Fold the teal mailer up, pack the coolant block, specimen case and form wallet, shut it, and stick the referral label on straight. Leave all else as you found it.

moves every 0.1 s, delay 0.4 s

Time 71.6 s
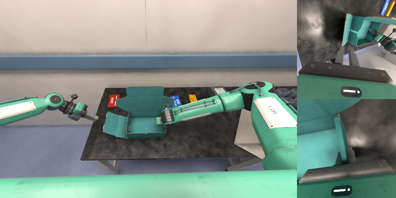C549 R529675349498595533600500504009e611577325 L427640339567575502575433502016e346560265 E499549

R501499499500500500500 L498506499500500499540
L493516499500500498540
L487530498500500495540
L483541498501500494525
L487548498501500495500
L497547499500500497500e509521518
L516536500500500498500e511518522
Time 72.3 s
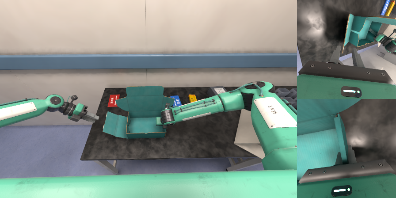C549 R529675349498595532600500504009e611577325 L426643338568574502574432502045e346561265 E499549

L533522501
L541505502501500498500
L542492502501500496500
L540481503500500495500
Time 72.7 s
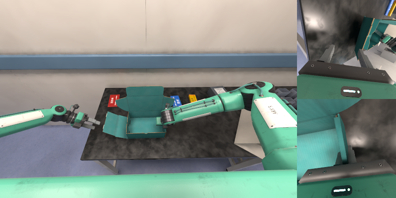C549 R529675349498595532600500504009e611577325 L421662338573568502568427502070e348569269 E499549

L539476504500500496500e507498516
L538477506500500497500e508495519
L539483505
L539489504
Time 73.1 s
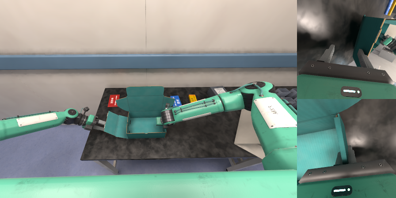C549 R529675349498595532600500504009e611577325 L436667339576565502565424501070e352575276 E499549

L538493504
L537497504e518502527
L536501504500500502500e520498530
L530505502500500510500e526479540
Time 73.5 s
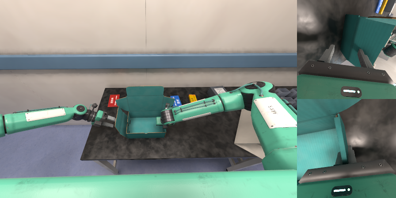C549 R529675349498595532600500504009e611577325 L453658341579562502562421501070e355573283 E499549

L522507500500500519500
L515508500499500526500e554434562
L508510499499500531500e570431560
L503512499499500534500e579442551
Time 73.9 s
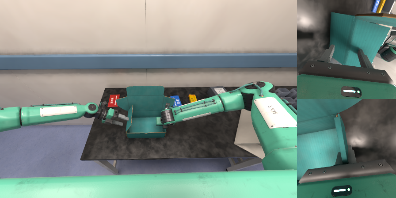C549 R529675349498595532600500504009e611577325 L468657343578562502562422502070e362573294 E499549

L499514500500500535500e572468538
L496516501506499534500e559493527
L493518504513498531500e540516518
L489520507521498522500e516533509
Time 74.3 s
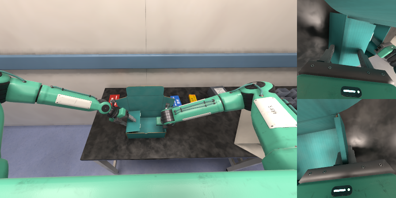C549 R529675349498595532600500504009e611577325 L475661343553585501585447502070e384550317 E499549

Re499501500 L486519508526498511500e487548497
L488512506520499503500e480539493
L493505502509499501500e488521495
Le498506499
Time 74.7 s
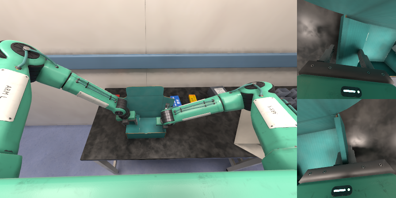C549 R529675349498595532600500504009e610577325 L474667344509599509600491501070e407543329 E499549

hold
L500500499500500500460
L499500499500500500460
L498500499500500501460e496507498
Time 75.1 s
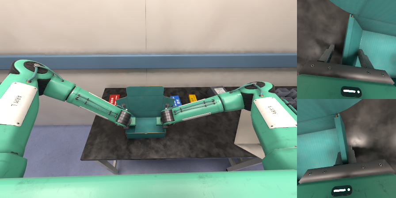C549 R529675349498595532600500504009e611577325 L471673347500594534600499502070e403557328 E499549

L498499499500500501461
L496500499
hold
hold
